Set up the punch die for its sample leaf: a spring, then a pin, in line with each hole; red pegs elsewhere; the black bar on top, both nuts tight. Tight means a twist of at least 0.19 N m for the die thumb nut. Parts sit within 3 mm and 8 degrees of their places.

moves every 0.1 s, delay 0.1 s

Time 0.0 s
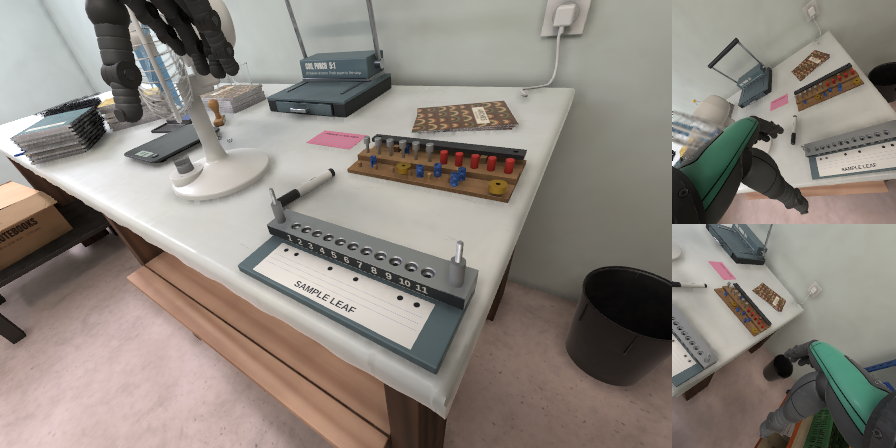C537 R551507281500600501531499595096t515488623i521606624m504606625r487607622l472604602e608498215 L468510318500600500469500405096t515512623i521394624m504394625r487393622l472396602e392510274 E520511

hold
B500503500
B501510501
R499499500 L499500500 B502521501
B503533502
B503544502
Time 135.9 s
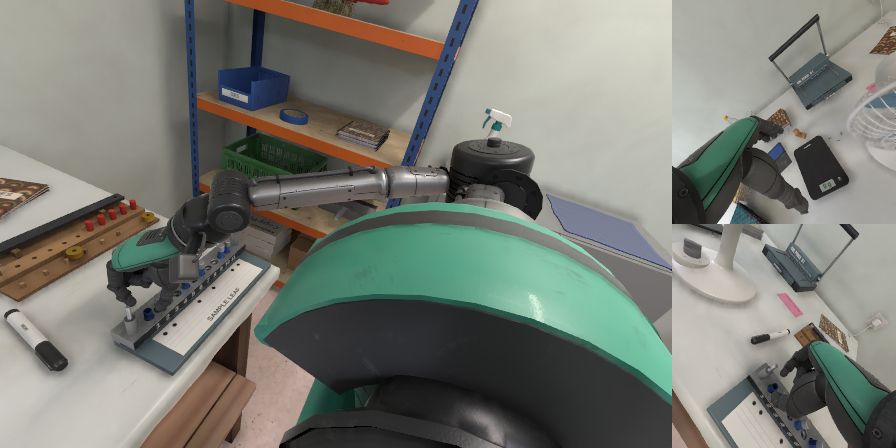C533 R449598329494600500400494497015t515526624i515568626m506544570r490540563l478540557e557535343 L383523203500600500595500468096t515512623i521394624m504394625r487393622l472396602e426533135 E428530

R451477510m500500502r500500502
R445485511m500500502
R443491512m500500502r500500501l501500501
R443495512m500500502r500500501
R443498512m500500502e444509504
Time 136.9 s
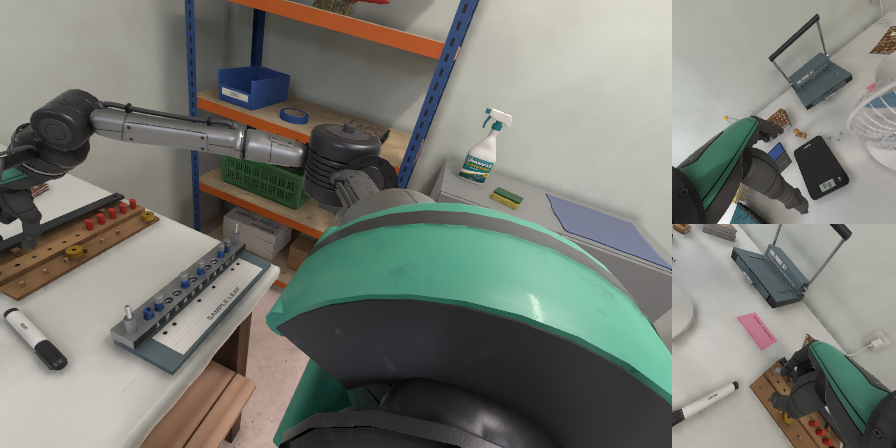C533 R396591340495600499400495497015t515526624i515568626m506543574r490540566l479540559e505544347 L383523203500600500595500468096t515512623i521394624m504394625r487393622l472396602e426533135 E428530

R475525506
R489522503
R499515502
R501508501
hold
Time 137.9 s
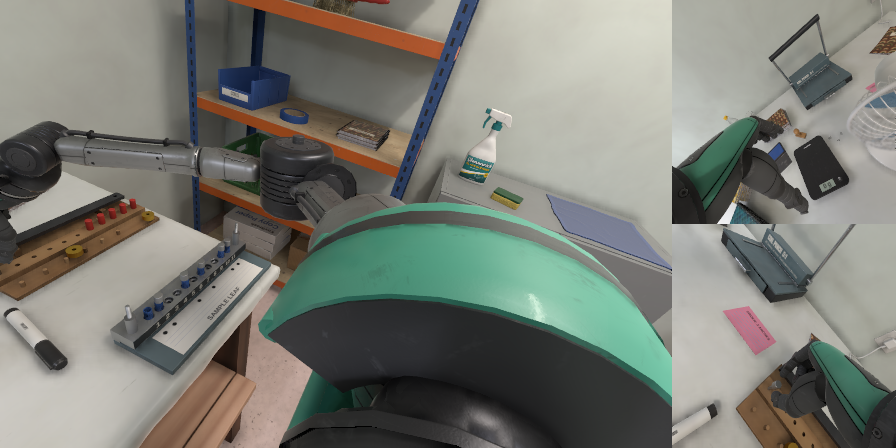C533 R387604342494600499400494497009t515529624i515564626m506543574r490540566l479540559e498549345 L383523203500600500595500468096t515512623i521394624m504394625r487393622l472396602e426533135 E428530

Rt500505500i501494500
Rt500504500i501494500
Rt500505500i501494500
R501498500t500503499i500496499
R501489500t501508497i501492496m500500497r500500497l500500498
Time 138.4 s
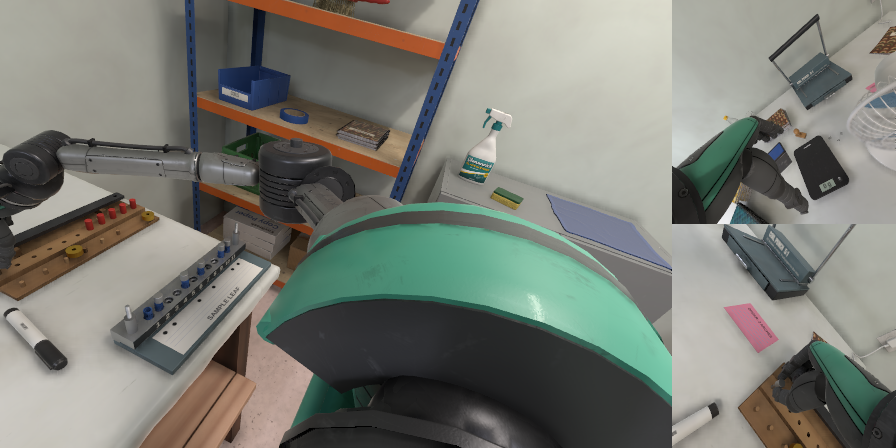C533 R387606342494600499400494497002t515534625i516558627m506543574r490540566l479540559e498549345 L383523203500600500595500468096t515512623i521394624m504394625r487393622l472396602e426533135 E428530

R503478500i501492496
R514468497500499500500t501510497i502491497m500500497r500500497l501500497
R529465494500498500500m500500497r500500497e530484511
R544472491500497500500m500500497r500500497l501501498e544484513
R552481489500497500500m500500497r500500497l500500498
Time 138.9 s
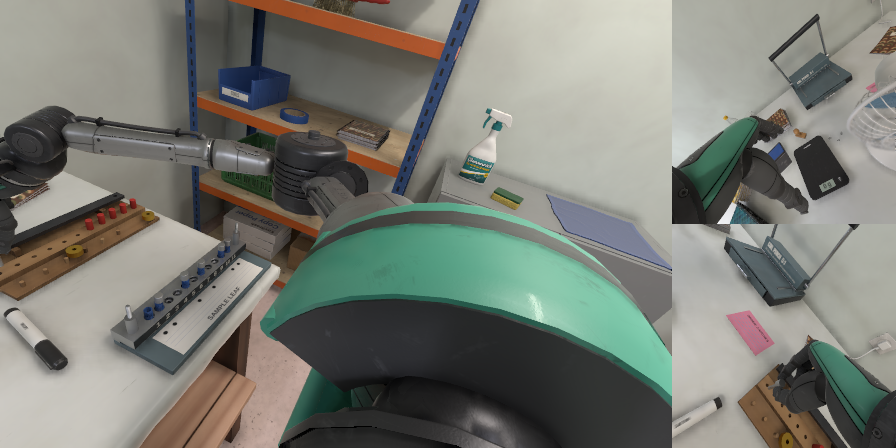C533 R395593340494600500400494496001t515535624i517558626m506544570r490540562l479540556e509544348 L383523203500600500595500468096t515512623i521394624m504394625r487393622l472396602e426533135 E428530

R556490488500497500500
R557493489499496499500m500500497r500501497l500500498
R558496488499496499500
R558497488499497499500
R558498488499497499500m500501498r500501499l500501499
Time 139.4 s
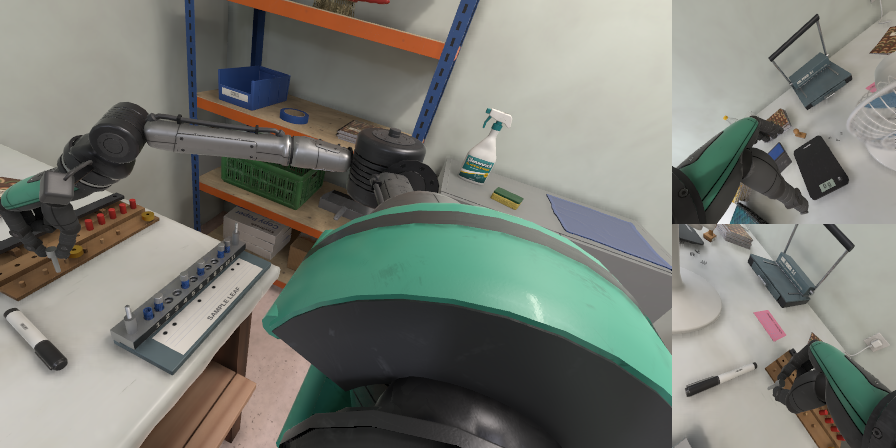C533 R422589335493600500401493490001t515535624i517558626m506544566r490541558l479540553e536540349 L383523203500600500595500468096t515512623i521394624m504394625r487393622l472396602e426533135 E428530

R557499488499496499500
R554500489
R548503490499497500500r499501499
R533507493e531495485
R519511496
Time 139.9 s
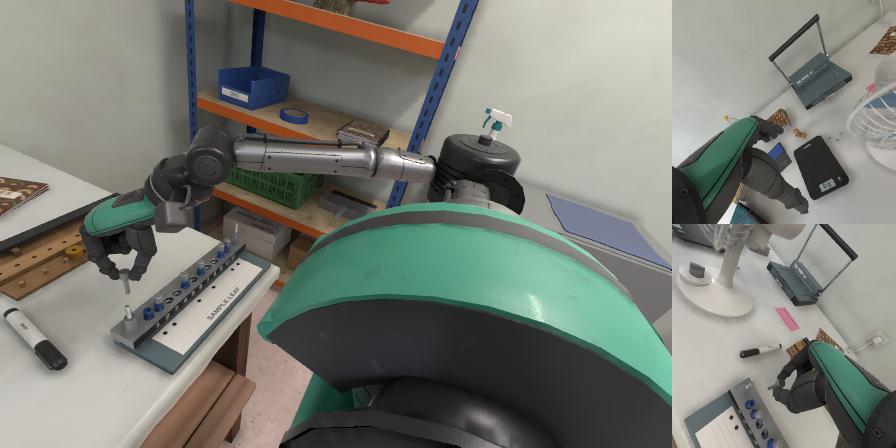C533 R448590330493600499401493485002t515535624i517558626m506545564r490542557l478541552e560534341 L383523203500600500595500468096t515512623i521394624m504394625r487393622l472396602e426533135 E428530

R507509499500499499500
R503507500
hold
hold
hold
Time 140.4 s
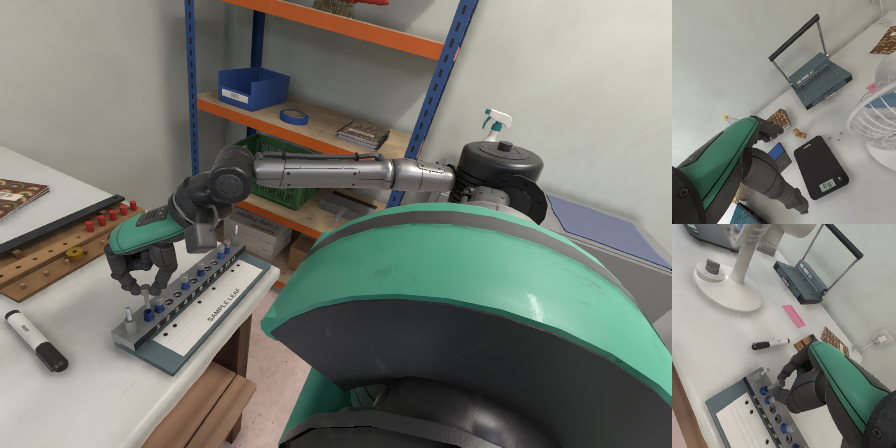C533 R451594329494600499401494484002t515535624i517558626m506545564r490542557l478541552e561535341 L382524203500600500595500468096t515512623i521394624m504394625r487393622l472396602e426533135 E428530

hold
hold
R500501500
R500503500
R500504500
R500504500
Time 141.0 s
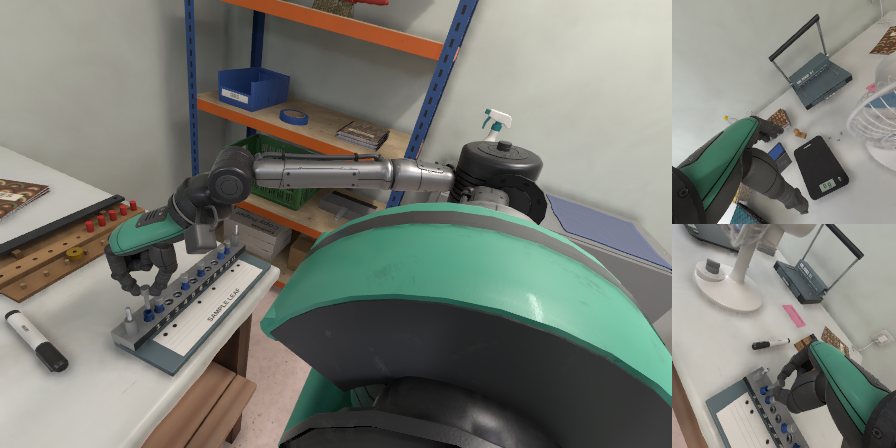C533 R451594329494600499401494484002t515535624i517558626m506545564r490542557l478541552e560535341 L382524203500600500595500468096t515512623i521394624m504394625r487393622l472396602e426533135 E428530

R500505500
R500505500
R500505500
R500505499
R500506499
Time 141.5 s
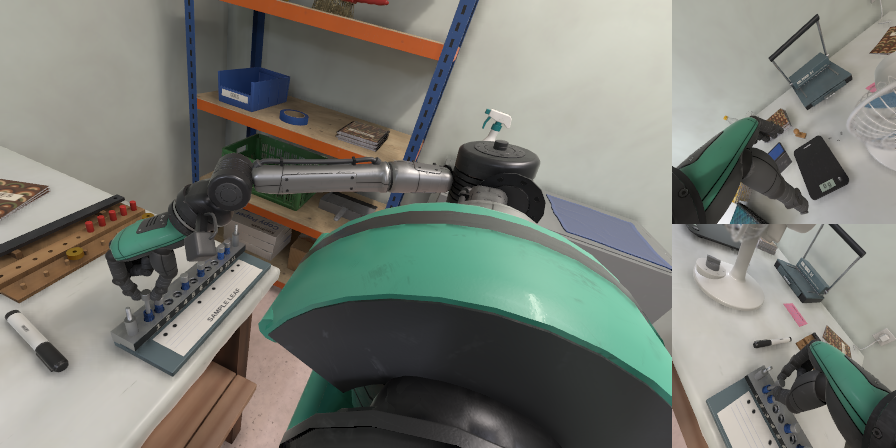C533 R451597329494600499401494484002t515535624i517558626m506545564r490542557l478541552e560535341 L382524203500600500595500468096t515512623i521394624m504394625r487393622l472396602e426533135 E428530

R500505500
R501505500
R501505500t502509498
R500505500
R500505500
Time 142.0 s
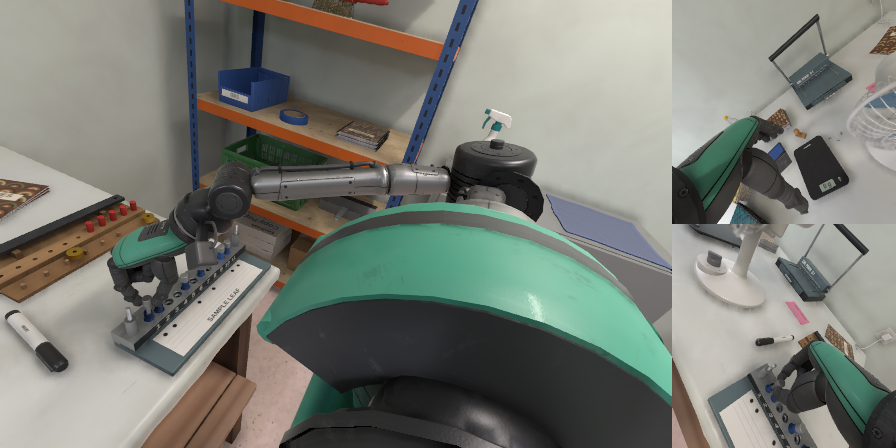C533 R451600329494600499401494484002t516535624i517558626m506545564r490542557l478541552e559535341 L382524203500600500595500468096t515512623i521394624m504394625r487393622l472396602e426533135 E428530

R500505500
R501505500
R500505500
R500505500
R500504500
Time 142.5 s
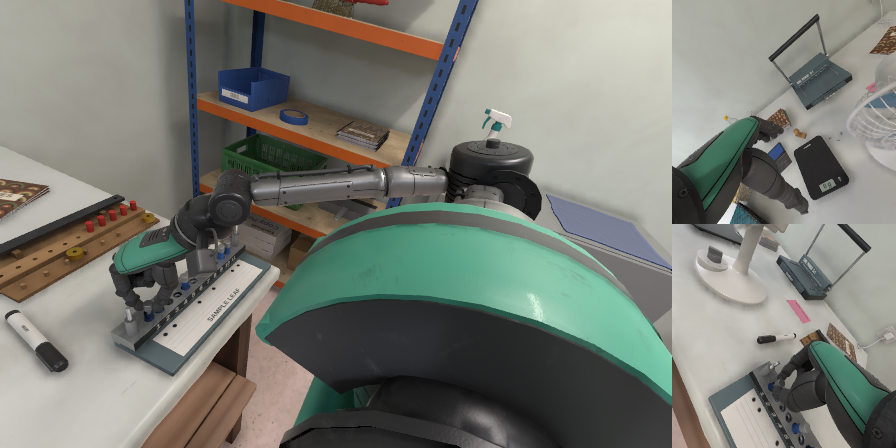C533 R451602329494600499401494484002t516535625i517558626m506545564r490542557l478541552e559535342 L382524203500600500595500468096t515512623i521394624m504394625r487393622l472396602e426533135 E428530

hold
hold
hold
Rt500505499i500495499
Rt500501500i500499500
Rt500499500i500501500
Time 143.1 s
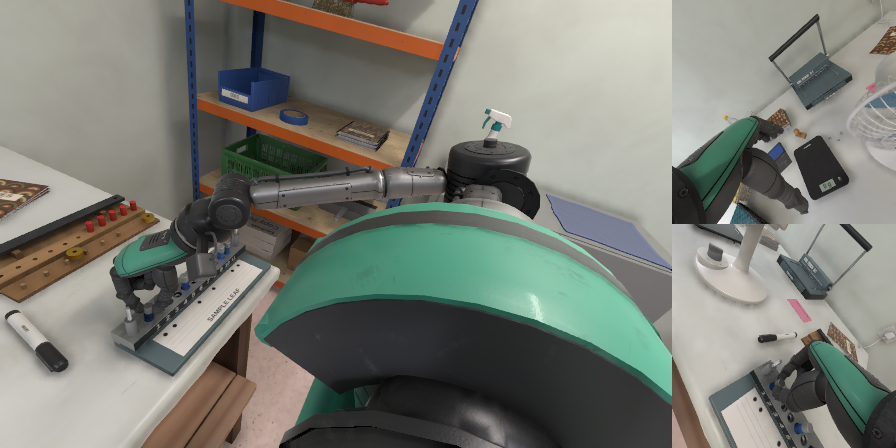C533 R451603329494600499401494484002t516534625i516558626m506545564r490542557l478541552e559535342 L382524203500600500595500468096t515512623i521394624m504394625r487393622l472396602e426533135 E428530

Rt500498500i500501500
R500499500t500498500i500502500
R500498500t500497500i500503500
R500496500t500493499i499508499m500500502r500500502l500500502
R500493500t500495499m500501504r500499504l500500503
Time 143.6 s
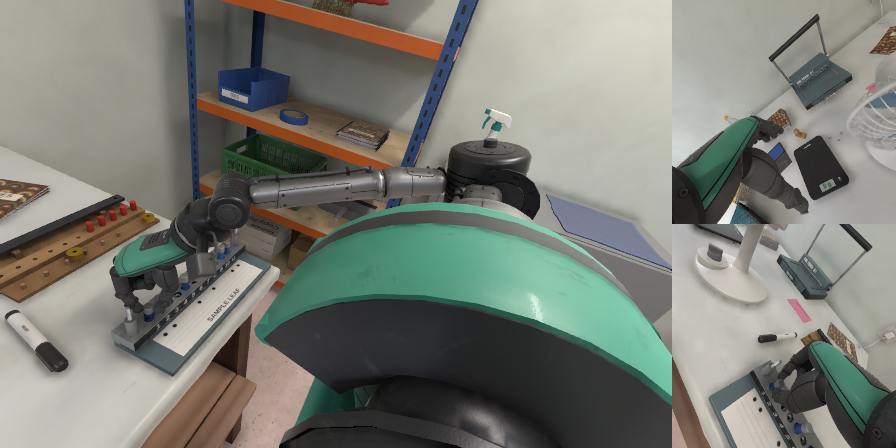C533 R451603329494600499401494484007t516531625i516562626m506545564r490542557l478541552e559535342 L382524203500600500595500468096t515512623i521394624m504394625r487393622l472396602e426533135 E428530

R497486502m500500505l500499503
R492480507500501500500m500500504r501497504l500500503
R480479519500502500500m500498505r500498504l501498503
R468483531500503500500t499500500r500499503l501498503
R459489538500503500500m500499503r500500502l501499503
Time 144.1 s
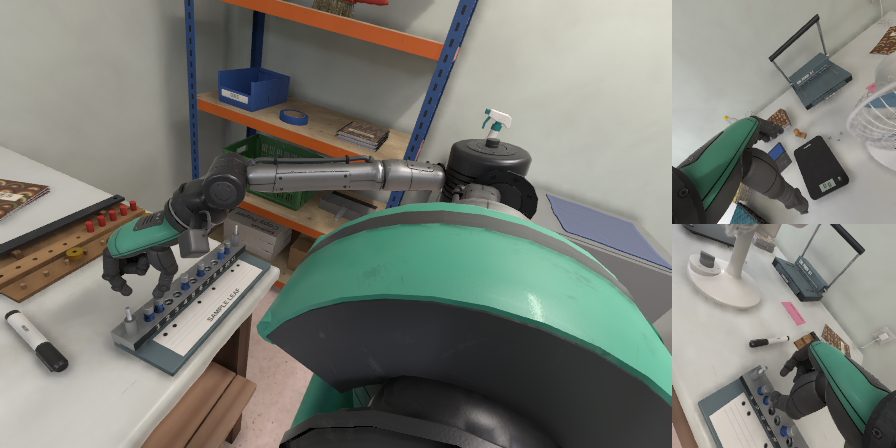C533 R445595334494600499401494486014t516527624i516568625m507543571r490539563l478540557e553536344 L382524203499600500595501468096t515512623i521394624m504394625r487393622l472396602e426533135 E428530

R456494540500503500500m500500502
R456498540r500501501
R457499540501503500500r500501501
R457501541501503501500
R457502541501504501500
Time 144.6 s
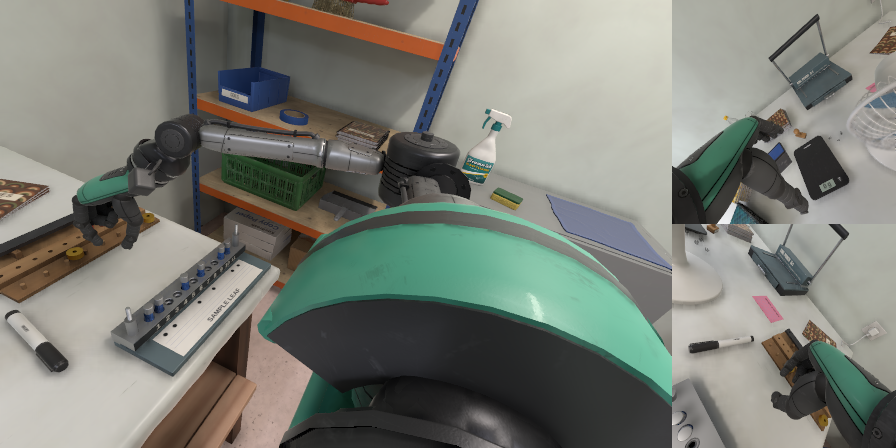C533 R424593354495600499401495491014t515527624i516568625m507543574r490540566l479539560e532541350 L382524203499600500595501468096t515512623i521394624m504394625r487393622l472396602e426533135 E428530

R457505541501503501500
R458508540501503500500e449507497
R462514537501503500500
R467518532502503500500
R479521520
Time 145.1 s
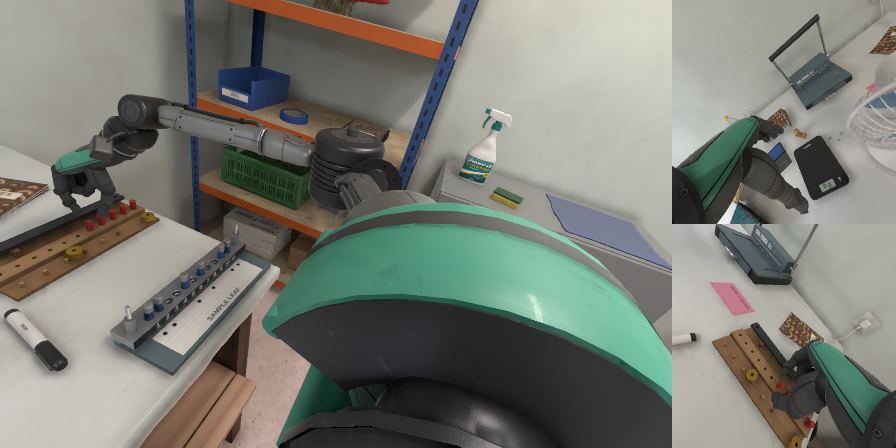C533 R404596373495600498400495496014t515527624i516568625m507543574r490540566l479539560e507545348 L383523203500600500595500468096t515512623i521394624m504394625r487393622l472396602e426533135 E428530

R490520510
R498514504501501501500
R500508501
hold
hold
